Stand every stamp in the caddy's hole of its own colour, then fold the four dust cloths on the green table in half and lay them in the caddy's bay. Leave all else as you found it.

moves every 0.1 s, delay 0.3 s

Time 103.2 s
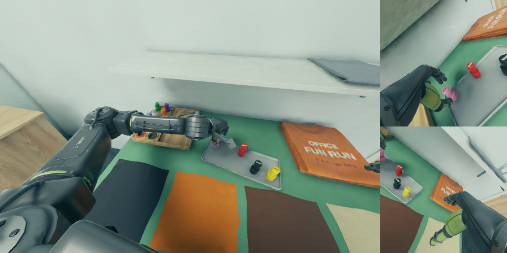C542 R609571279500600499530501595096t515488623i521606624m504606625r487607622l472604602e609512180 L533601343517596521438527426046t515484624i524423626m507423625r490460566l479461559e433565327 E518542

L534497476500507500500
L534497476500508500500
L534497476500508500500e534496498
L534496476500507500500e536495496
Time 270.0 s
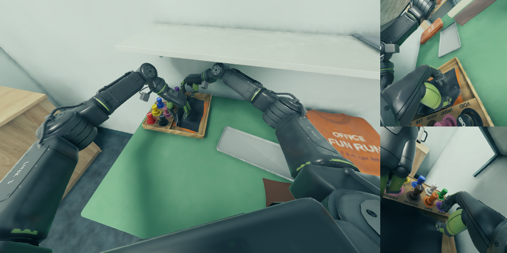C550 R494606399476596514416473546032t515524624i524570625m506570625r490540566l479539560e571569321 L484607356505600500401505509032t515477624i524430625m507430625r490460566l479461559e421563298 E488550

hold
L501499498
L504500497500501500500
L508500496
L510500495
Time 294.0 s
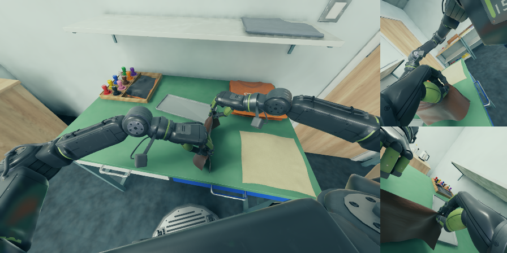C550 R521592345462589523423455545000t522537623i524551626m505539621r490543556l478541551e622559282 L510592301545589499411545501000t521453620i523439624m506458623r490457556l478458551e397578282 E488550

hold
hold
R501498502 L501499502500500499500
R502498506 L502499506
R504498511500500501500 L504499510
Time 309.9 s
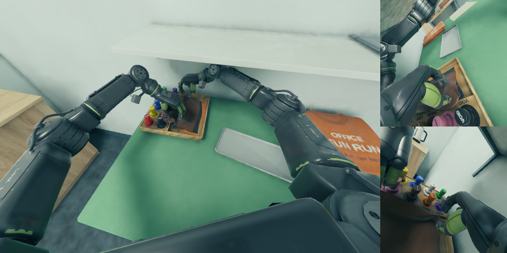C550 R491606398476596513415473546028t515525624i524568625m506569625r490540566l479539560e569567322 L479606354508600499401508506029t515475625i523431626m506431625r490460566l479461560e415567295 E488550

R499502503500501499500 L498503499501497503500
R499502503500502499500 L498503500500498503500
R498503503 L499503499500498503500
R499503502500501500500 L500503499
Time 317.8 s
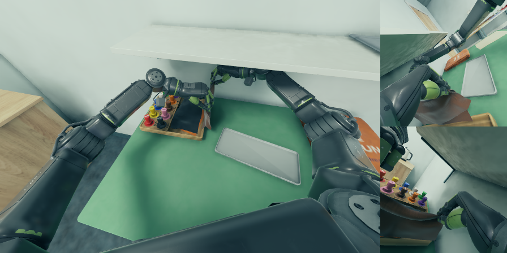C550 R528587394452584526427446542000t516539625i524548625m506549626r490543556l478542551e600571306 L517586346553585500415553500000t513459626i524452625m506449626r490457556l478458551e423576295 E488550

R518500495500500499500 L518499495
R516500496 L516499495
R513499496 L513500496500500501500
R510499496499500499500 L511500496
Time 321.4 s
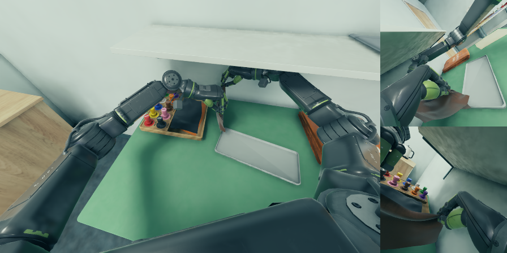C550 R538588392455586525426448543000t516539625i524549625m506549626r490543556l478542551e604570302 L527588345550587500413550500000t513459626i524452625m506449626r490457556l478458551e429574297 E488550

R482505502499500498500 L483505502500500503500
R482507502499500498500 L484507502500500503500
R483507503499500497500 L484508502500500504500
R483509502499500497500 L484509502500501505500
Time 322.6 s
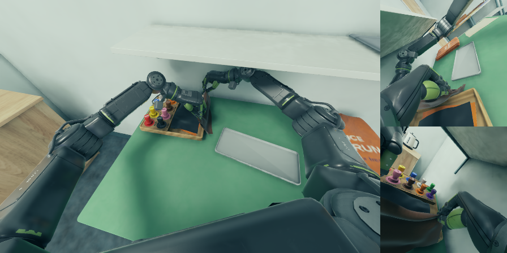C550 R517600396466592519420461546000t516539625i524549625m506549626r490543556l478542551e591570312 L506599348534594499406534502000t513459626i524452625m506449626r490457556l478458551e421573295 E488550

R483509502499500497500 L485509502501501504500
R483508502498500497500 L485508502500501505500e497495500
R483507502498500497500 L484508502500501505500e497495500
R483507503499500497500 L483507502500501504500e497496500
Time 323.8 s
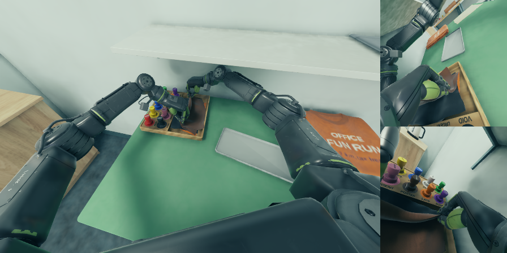C550 R496611400477596513416473547000t516539625i524549625m506549626r490543556l478542551e570570321 L486610352517599499402517506000t513459626i524452625m506449627r490457556l478458551e416571294 E488550

hold
hold
hold
hold
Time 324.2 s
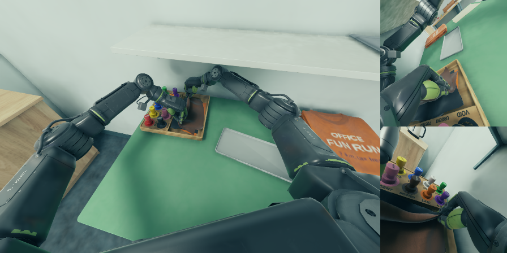C550 R495612400477597513416474547000t516539625i524549625m506549626r490543556l478542551e568570322 L485611352516599499401516506000t513459626i524452625m506449627r490457556l478458551e416571294 E488550

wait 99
R499499499500499500500 L499500499501501502500
R498500499 L499501499501501504500
R498502499500499500500 L500501500501501506500
R498502498 L500502500501501507500
R498502498500499500500 L500502499501501506500
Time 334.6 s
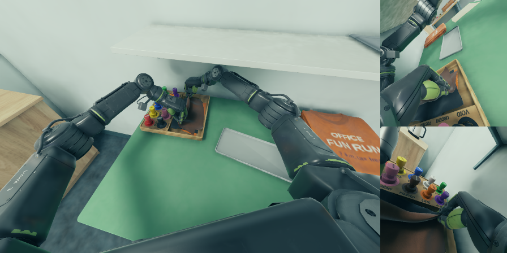C550 R494612401477597512415474546000t516539625i524549625m506549626r490543556l478542551e567570322 L485611352513599499401513507000t513459626i524452625m506448627r490457556l478458551e416570294 E488550

L499501499500500504500
R499500499 L499500499500500502500
hold
hold
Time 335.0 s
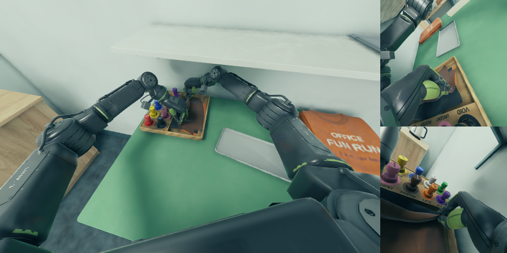C550 R494613401477597512415474545000t516539625i524549625m506549626r490543556l478542551e566571322 L484613353504600500400504509000t513459626i524452625m506448627r490457556l478458551e418568296 E488550

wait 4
Rt504537480i493482491m498482488 Lt506458478i493517491m498520487
Rt502523489i497493497m499493494r500498502l501499502 Lt504474488i497507496m499509492r500501502l501501502
Rt500501497i499509500m500509498r500499504l501498505 Lt502500497i500490500m500493497r500502507l501502505
Rt499487500i500516501m500517500r500498509l501497506 Lt501516499i499482501m500485499r500502506l501503506
Rt499484501i500518500m501518501l500499506 Lt502519499i500482500m500485500l500501506
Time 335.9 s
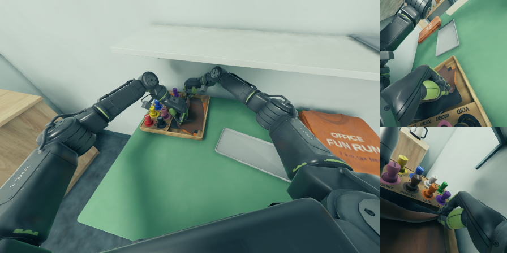C550 R494613401477597512415474545000t516539625i525549625m506550626r490543556l478541551e566571322 L484613353504600500400504509000t514458626i525451625m506447626r490458556l478459551e419568296 E488550

Ri500513499 Li499487500r500500502
Rt500495500i499505499m500504500r500500502l500500502 Lt500506500i499496500m500497500r500500502l500500502
Lt500501500r500500502
Rm500499500 Lt500499500i500501500m500501500r500500502
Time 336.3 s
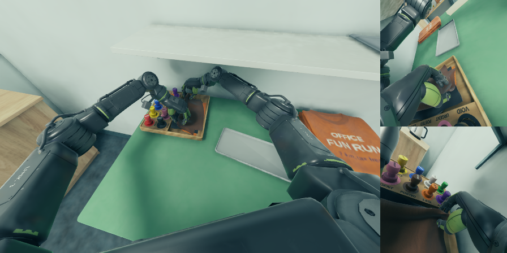C550 R494613401477597512415474545027t515526624i524568625m506569625r490541565l479539558e566571322 L484613353504600500400504509028t515474624i524432625m506431625r490460563l478461558e419568296 E488550

Lr500500502
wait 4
R499496498 L500497499
R500493497 L500494499500500499500
R501490497501500500500 L500491499500500497500
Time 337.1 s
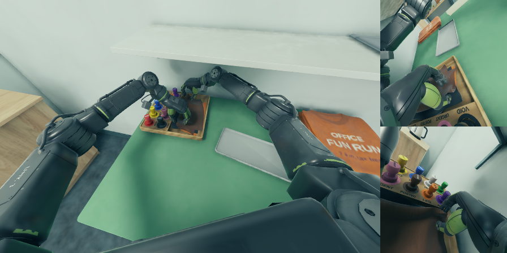C550 R494613401477597512415474545029t515525624i523569625m506569625r490540566l479539559e566571322 L484613353504600500400504509028t515475624i524432625m506431625r490460566l478461559e419568296 E488550

R501488497501500501500 L500490499500500496500
R500488497 L500491499500500497500
R500489497 L500491499500500498500
R500491497 L500492499499500498500
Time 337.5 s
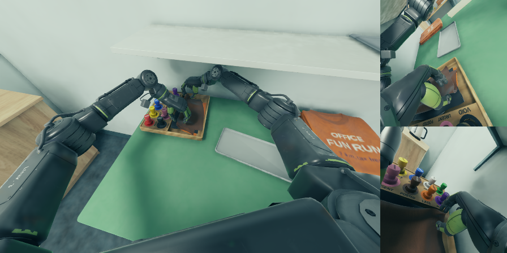C550 R494610400476596513415473545029t515525624i523569625m506569625r490540566l479539559e568570322 L485610353507600500401507509028t515475624i524432625m506431625r490460566l478461559e418568296 E488550

R500493498 L500494499499500498500
R500496498
hold
hold
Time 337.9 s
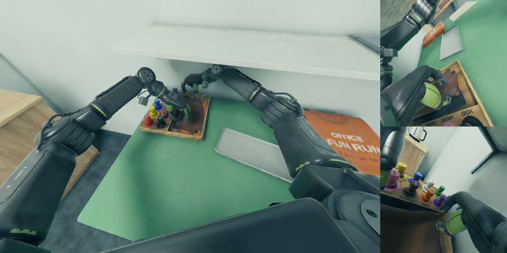C550 R494607400476596513415473545029t515525624i523569625m506569625r490540566l479539559e569569322 L485607353510599499401510509028t515475624i524432625m506431625r490460566l478461559e418567296 E488550

R501498496501499501500t500504500i500496500m500495500 L500499499t500497500i500505500m500504500
R504498492e511499496
R508498488502500501500t500504500i500496500m500495500 L501500500501499499500t500497500i500505500m500505500
R510497485502500501500t500504500i500496500m500495500 L502500500t500497500i500505500m500505500
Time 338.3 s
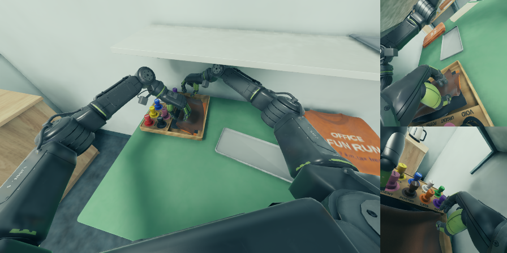C550 R495606399475596513415472545027t515526624i523568625m506567626r490540566l479539559e570569321 L485607353510599499401510509027t515474624i524433625m506432625r490460566l478461559e418567296 E488550

R512498482502500501500t500504500i500496500m500495500 L502500500500499498500t500497500i500505500m500505500
R514497479503499501500t500504500i500496500m500494500 L503500500500499498500t500497500i500505500m500505500
R516497475504499502500t500504500i500496500m500494500 L503501501500498498500t499497500i500505500m500505500
R516496473504499502500t500504500i500496500m500494499 L503501501500498498500t499497500i500505500m500505500
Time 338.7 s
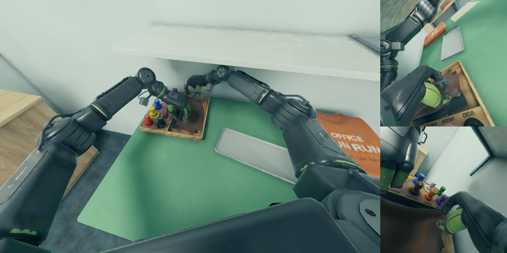C550 R499606394474595516415470544015t515531624i523562625m506560626r490540566l479539559e580570318 L486608354512599499401512507016t516470624i524440625m506439625r490460566l478461559e418568296 E488550

R514498471503499501500t500504500i500496500m500494499 L503501501500498498500t500497500i500506500m500505500
R510499470503499501500t500504500i500496500m500496500 L503501500500499498500t500496501i500505500m500505500
R506500469504498501500t500504500i500496500 L502501500500499498500m500505500
R503502468504498500500t500504500i500495500e521497484 L502501500500498497500t500495500m500503500
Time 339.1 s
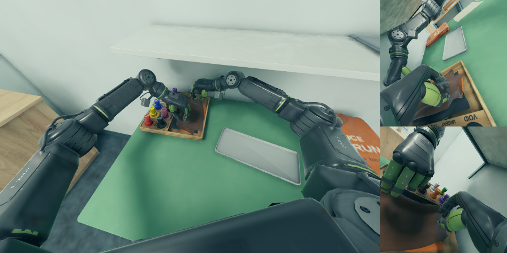C550 R505605385472594521416465541005t515535624i523558625m506554625r490540566l479539559e590571312 L488608355514599500401514505007t515467624i524445626m506444625r490460566l478461559e419569296 E488550

R501502467504498500500t500504500i500495500e519495485 L502501500500498497500t500493500
R500503467503497500500t500503499i500499499m500498499 L502502500500498498500t500494500
R499503467503497500500t501515494i498493497m499493496r500500498l500500499 L503501500500498498500t501491497i499505498m500504498r500500499
R499504467504498500500t503527487i497488494m498487492r500500497l501500497 L503501500500498498500t502483493i498509497m499508496r500500497l501499498
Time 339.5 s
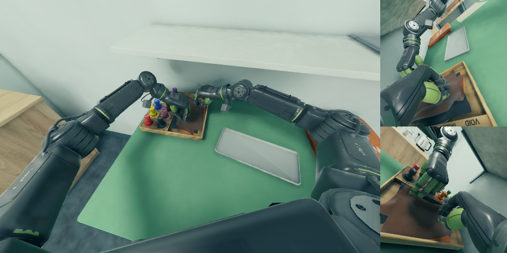C550 R508606370470592527415462537000t516540624i524552626m506551626r490540566l479539559e603569303 L489609355519598500402519502000t515461625i524449626m506450625r490460566l478461559e419571295 E488550

R497505468504498500500t502520492i498491496m499491495r500500497l501501497 L502501500500499498500t502481491i497510496m499509495
R495506470504497499500t501509497i499495498m499496498r500500497l501501497 L502501500500499498500t501487495i498506497m500506497r500500497l501499497
R492508474503497499500t499500499i499500500m498500500r500500497l501501498 L501501499500498498500t501496499i499503499m501502499r500500497
R489509478503498499500t499500499r500500497l500500498 L501501499500498498500t500499500i500501500m500500499r500500497l500500498
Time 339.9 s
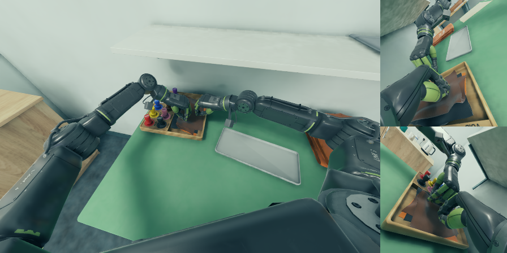C550 R508607359470590531414460532000t516544623i524551625m507549624r490540564l479539557e608569298 L490610356521598500402521500000t515457624i524451625m506451625r490460564l479461558e419572295 E488550

R487510483503498499500r500500497l500500498 L500501499501499498500t500499499i500501500m499500500r500500497l500500498
R487510487502498499500i500499500r500501498l500501499 L501500499501499498500t500499499m499500500r500499499
R489509489502498498500r499501500 Lt500498499i499501499m500501500l500500501
R490507491l500500501 L500500498500499499500r500499501l500500501
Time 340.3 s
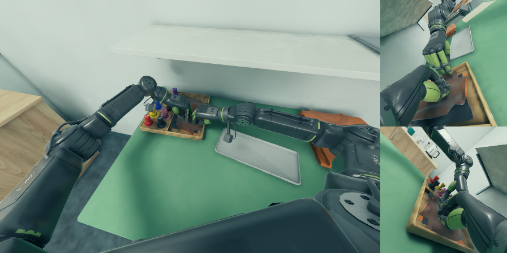C550 R504612348470589535412460527000t516542623i523552625m505549624r490540560l479540554e610574295 L492611356524597501403524498000t515458624i524450626m506450625r490460560l479460555e419574295 E488550

R492505493501499499500r500500501 Li499501499
R495504495t500502500
Ri500498499 Lt500497499i499502499m500502499
hold
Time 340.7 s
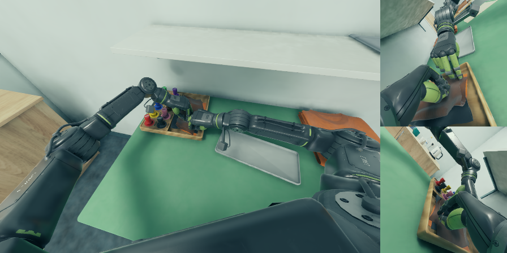C550 R500616345471589536411461524000t516542623i524552625m505549624r490541560l479540554e607578296 L492612356525597501403525497000t515458624i524450625m506450625r490459561l478460555e418575294 E488550

Ri499498499
hold
R499499499m501499500
R498502499
R498505499
R498506499t500503499
R498506499
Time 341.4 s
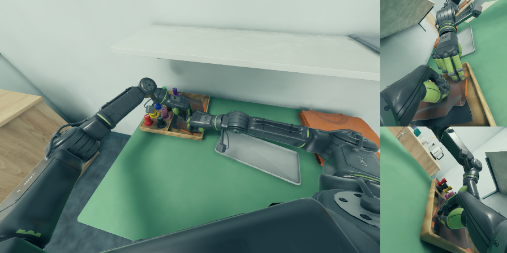C550 R500617344471589536411461524000t516542624i523552625m506549625r490541560l479540554e607579296 L492612356525597501403525497000t515458624i523449625m506450625r490459561l478460555e418575294 E488550

R498504499
R499502499t501515494i498493497m499491496r500500501l500500501
R499502499t503528486i497486494m498485492r500501500l501500500
R499502499t504533481i496483492m497482489r500501498l500501498
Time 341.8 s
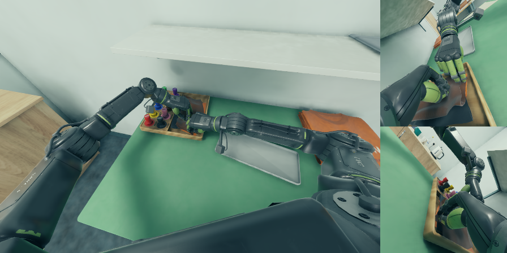C550 R499619344471589536411461524000t516542624i523552625m507549625r490541560l479540554e606580295 L492612356525597501403525497000t515458624i523449625m506450625r490459561l478460555e418575294 E488550

hold
Ri494485492m498485490r499501497l500501498
R499500499t504529483i496483491l500501498
R499501499r500501498
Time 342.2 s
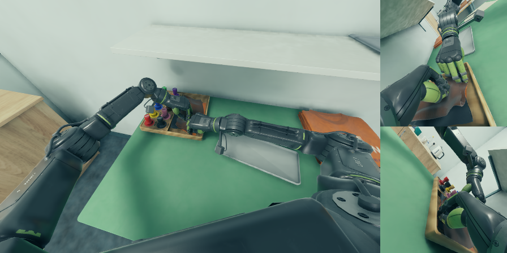C550 R499620344471589536411461524000t516547622i524551625m506546624r490542559l479541553e606581295 L492612356525597501403525497000t515458624i523449625m506450625r490459561l478460555e418575294 E488550

Ri495484492
hold
hold
R499501499
L500500499
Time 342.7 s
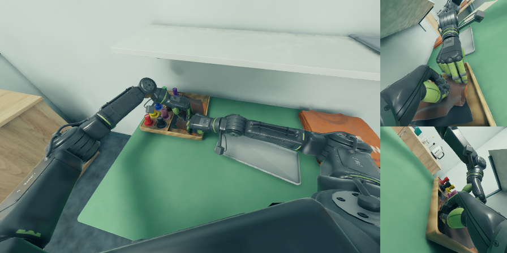C550 R499621344471588536411461524000t516548622i524551625m506546624r490543556l478542551e606581295 L492612356525597501403525497000t515458624i523449625m506450625r490459561l478460555e418575294 E488550

L500502499
R500502499 L499505499500500501500
L499507500
L500507500500500501500
L500507499500500501500e501498501
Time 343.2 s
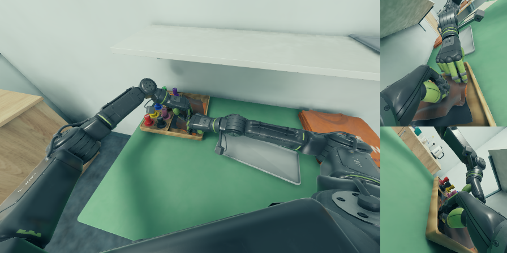C550 R499621344470588536411461524000t516548622i524550625m506546624r490543556l478542551e606581295 L492613356525597501403525497000t515458624i523449625m506450625r490459561l478460555e419576294 E488550

L500505499500500501500t501491497i499507498m500506498e501497501
L499503500500500501500t503478490i496514495m499512494e502500500
L500502499500500501500t505466481i494519491m498517489r500499498l500499498
Lt505466481i495520490m498517489r500500497
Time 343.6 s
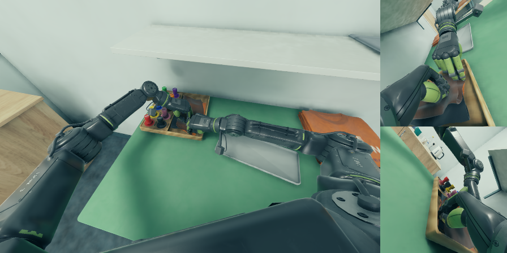C550 R499621344470588536411461524000t516548622i524551625m506546624r490543556l478542551e606581295 L492616356523597501403523496000t515458624i524450625m506451625r490459561l478460555e419576295 E488550

Lm499515490r500499497l501499498
Lt505469482i494518491l500499498
Lr499499498
L499499499
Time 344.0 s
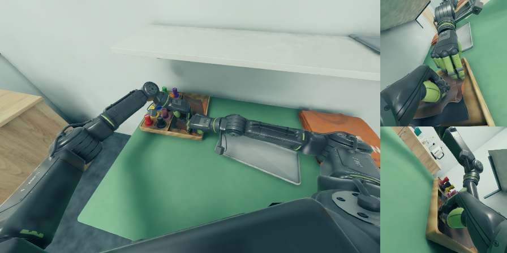C550 R499621344470588536411461524000t516548622i524551625m506546624r490543556l478542551e606581295 L492617356522597501403522496000t515454623i524452625m506454624r490458558l479459553e420576295 E488550

Lm498515490l500500499
hold
L499500499
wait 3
L498499499500500501500
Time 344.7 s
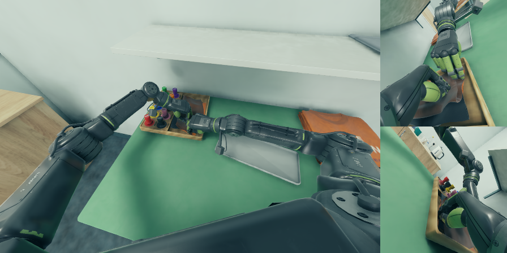C550 R499621344470588536411461524000t516548622i524551625m506546624r490543556l478542551e606581295 L492617356522597501403522496000t515454623i525452625m506454624r490457556l478458551e420576295 E488550

L497499499500500502500
L496499499500500502500
L495500499500500502500
L495500499500500503500
L495499499500500504500
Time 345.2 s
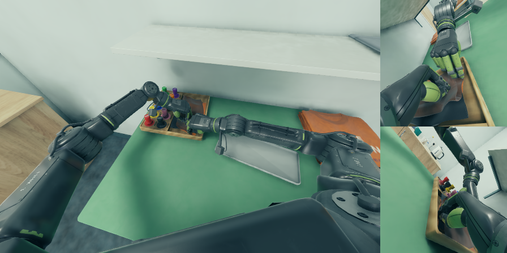C550 R499621344470588536411460524000t516548622i524551625m506546624r490543556l478542551e606581295 L491617357520598501402520496000t515454623i525452625m506454624r490457556l478458551e420575295 E488550

L495499499500500504500
L494500499500500503500
L494500499500500503500
L494499499500500503500
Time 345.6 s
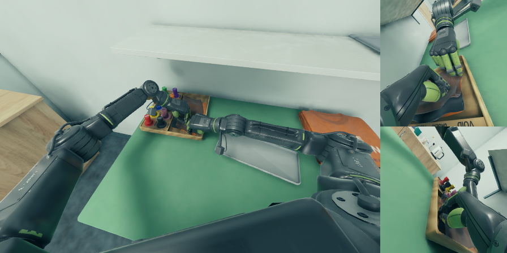C550 R499621344470588536411460524000t516548622i524551625m506546624r490543556l478542551e606581295 L489618356515599500401515496000t515454623i525452625m506454624r490457556l478458551e419574295 E488550

L494499498500500503500
L494500498500500504500
L494500499500500504500
L495499499500500503500
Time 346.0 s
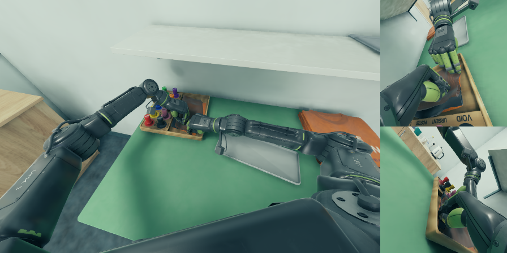C550 R499621344470588536411460524000t516548622i524551625m506546624r490543556l478542551e606581295 L487618356511599500401511496000t515454623i525452625m506454624r490457556l478458551e419573295 E488550

L495499499500500502500
L495500499500500502500
L496500499500500502500
hold
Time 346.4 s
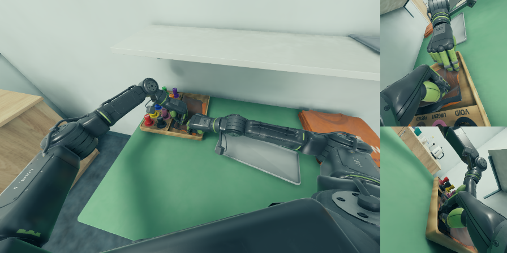C550 R499621344470588536411460524000t516548622i524551625m506546624r490543556l478542551e606581295 L484618356506600500400506496000t515454623i525452625m506454624r490457556l478458551e418571295 E488550

L499499499501500501500
L499499499
hold
hold
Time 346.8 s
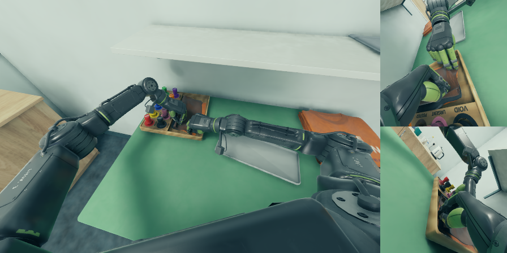C550 R499621344470588536411460524000t516548622i524551625m506546624r490543556l478542551e606581295 L484618356504600500400504496000t516454623i525452625m506454624r490457556l478458551e418571296 E488550

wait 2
R499499499 L499498499
R499496499 L499496499
R500492499 L500494499
R501489498t504527484 L500493499
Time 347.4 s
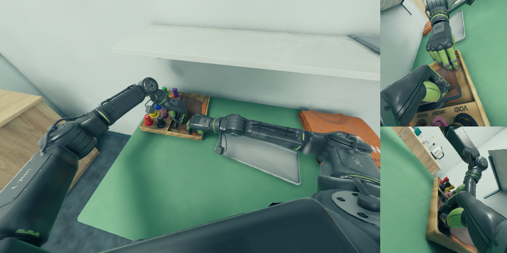C550 R499620344471588536411461524000t516548622i524551625m506546624r490543556l478542551e606581295 L483618356503600501400503496000t515454623i525452625m506454624r490457556l478458551e418571295 E488550

R503486497498499498500t502519490i496489495m499491494r500499501l501499501 L500491498
R505484497496498497500t500502499i498499499m500503499r500498504l501499503 L500489497500500499500
R508483497495498497500t499484502i499510500m500513501r500499506l501498507 L500488497500500497500t503479489i496510495m499509494r500500502l501501501
R510484497494497496500t499488502i499506500m500511501r500499504 L500488497500501497500t501495497i498502498m500499498r500501504l501501502
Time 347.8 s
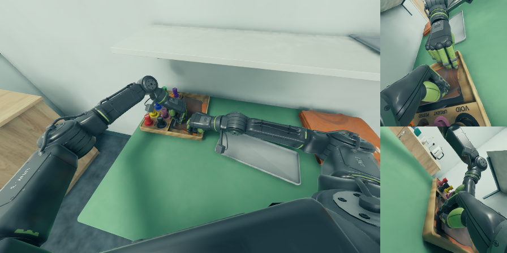C550 R500617344471589535410462524000t516548622i525551625m506546624r490543557l478542551e607578296 L484615356503600501400503496000t515454623i525452625m506454624r490457556l478458551e417569295 E488550

R512485496493497496500t499479502i500514500m500514501l500499504 L499488496500501497500t499516502i500483502m501481503r500501506l501502507
R513488495493497495500t500492501i500506501m500507501r500500502 L499488496500500497500t499510502i499490501m501490501
R514490495494497495500t500487501i500513501m500514501l500500501 L499488496500500497500t499520502i500483501m500483501
R514491496494498495500t500495500i500504500m500507500r500500502l500500501 L500489496500500496500t500506500i499496499m500496499r500500502l500500502
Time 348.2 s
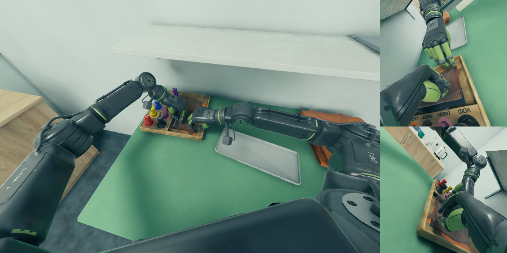C550 R505610342475593525408469523011t515534624i524561625m506559625r490541562l479540558e609570297 L484611355507600501400507497000t516456622i525447625m506448624r490458560l479460554e416569295 E488550

R514493497495498496500t500490500i500510499m500511500r500500502 L500490496500500496500t500514500i499487499m500486500r500500502
R512495496496498496500t500497500i500502500m500503500 L500492496499500497500t500504500i499497499m500496500
R510496496496498497500t500492500i500508500m500507500r500499501 L499493497500500498500t500512500i500488500m500488500r500501501l501500501
R508497497497499497500t500495500i500504500 L499494497500500498500t500505500i500496500m500496500r500501501
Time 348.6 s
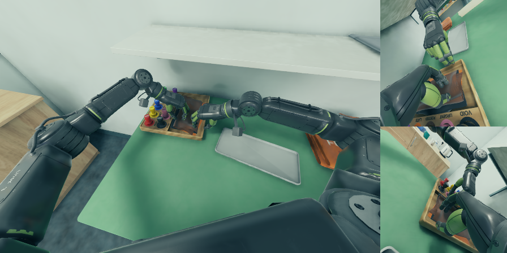C550 R511607341481597516405477522034t515523624i524571625m506572625r490541565l479540559e612565296 L484606354513599501401513497024t515473624i524433625m507433625r490459564l478461559e414569294 E488550

R506497498498499498500t500494500i500505500m500505500 L499495498t500508500i500492500m500492500
R503498498498499499500t500497500 L500496498500500499500t500505500r500501501
hold
R500498499
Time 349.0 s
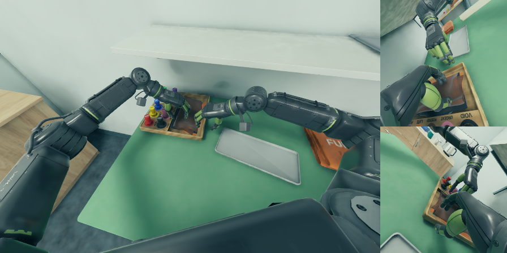C550 R515606340484598512404482521047t515516624i524578625m506578625r490540566l479539559e613564295 L484604353515599500401515497042t515482624i524425625m507424625r490459565l479461560e413569294 E488550

hold
hold
R500500499500500499500 L499499493
R500500500 L500500487500501501500
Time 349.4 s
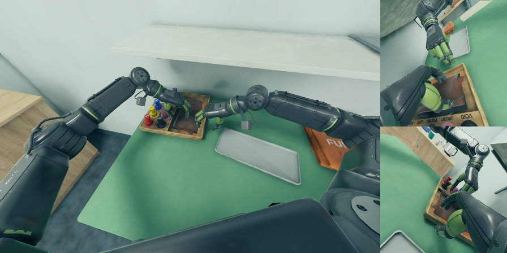C550 R516605339484598510404483520050t515514624i524579626m506580625r490540566l479539559e613564294 L484604353516599500401516497051t515486624i524421625m507420625r490460566l479461560e413569294 E488550

R500500501499500498500 L500500480500502501500e489500495
R500500502499500498500 L501500475500503501500e486499493
R501500502499500498500 L501500469500503502500
R502500503498500497500 L502500464500504503500
